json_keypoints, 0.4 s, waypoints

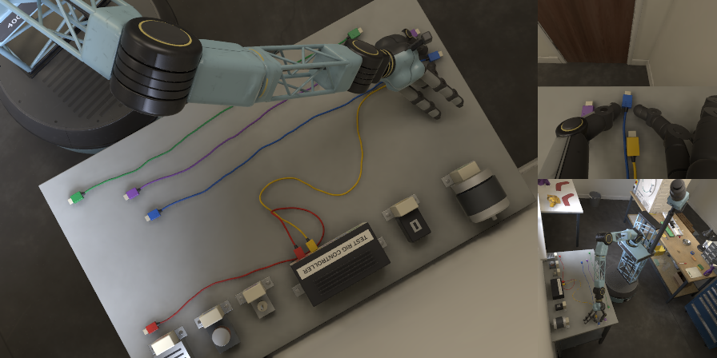R 801 517 24, 30 63 -72, 93 -37 6, 20, tips 0 -22 176, 30 123 159, 0 20 178, -30 122 159. Base. Camera 820 -11 1486, -6 6 -100, 72 70 0
{"arm": {"points": [764.7, 441.2, 109.5, 782.5, 524.2, 22.4, 819.1, 509.5, 24.8], "thumb": [0.0, -22.5, 175.6], "index": [30.3, 123.1, 158.5], "middle": [0.0, 20.4, 178.2], "ring": [-30.3, 122.0, 159.4]}, "base": [0.0, 0.0, 0.000]}

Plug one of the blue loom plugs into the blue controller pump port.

{"arm": {"points": [764.8, 441.6, 109.4, 788.8, 521.9, 22.5, 813.0, 512.2, 24.1], "thumb": [0.0, -16.4, 175.6], "index": [30.3, 124.9, 156.7], "middle": [0.0, 12.0, 178.2], "ring": [-30.3, 124.8, 156.6]}, "base": [0.1, 0.0, 0.000]}
